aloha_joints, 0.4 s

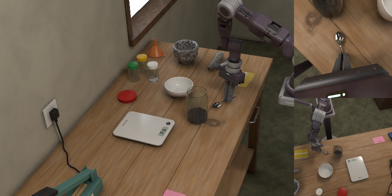R joints 11 63 -23 107 71 30 29, 427 -143 14, 7 12 -99, 87 -49 0, 6. Camera -1 1469 1203, 37 -73 -58, -91 -41 -7
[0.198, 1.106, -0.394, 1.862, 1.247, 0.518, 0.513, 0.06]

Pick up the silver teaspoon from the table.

[0.200, 1.106, -0.392, 1.864, 1.251, 0.515, 0.507, 0.20]
